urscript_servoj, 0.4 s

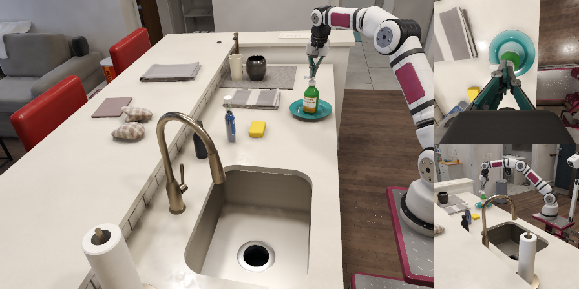R joints 66 44 17 55 -13 72 45, 634 -590 1112, 9 -15 -98, -99 11 -11, 0. Torso joints 409. Camera 632 806 1711, 26 -78 -57, -96 -25 -10
servoj([1.1525, 0.7726, 0.2897, 0.9519, -0.2248, 1.2613, 0.7828])
rq_move(255)
set_torso([0.409])

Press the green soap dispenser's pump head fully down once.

servoj([1.0677, 0.7681, 0.2765, 0.8368, -0.2236, 1.4026, 0.8240])
rq_move(170)
